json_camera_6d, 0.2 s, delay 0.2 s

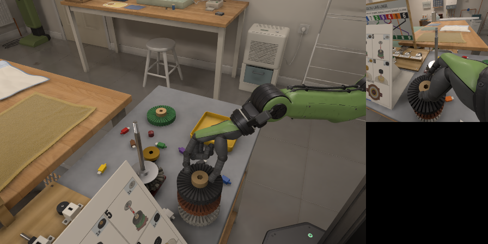R 39 116 580, -26 96 8, -91 -27 30, 29, tips 15 17 124, 15 76 126, 7 45 64, -10 43 56. Camera 594, -1 -78 -63
{"arm": {"position": [0.039, 0.116, 0.580], "rotation": [-0.311, -0.008, -0.950, -0.914, -0.272, 0.302], "gripper": 0.029, "thumb": [0.015, 0.017, 0.124], "index": [0.015, 0.076, 0.126], "middle": [0.007, 0.045, 0.064], "ring": [-0.010, 0.043, 0.056]}}

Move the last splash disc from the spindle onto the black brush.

{"arm": {"position": [0.000, 0.083, 0.605], "rotation": [-0.372, -0.025, -0.928, -0.876, -0.320, 0.360], "gripper": 0.034, "thumb": [0.015, 0.012, 0.124], "index": [0.015, 0.081, 0.126], "middle": [0.007, 0.043, 0.074], "ring": [-0.010, 0.041, 0.065]}}
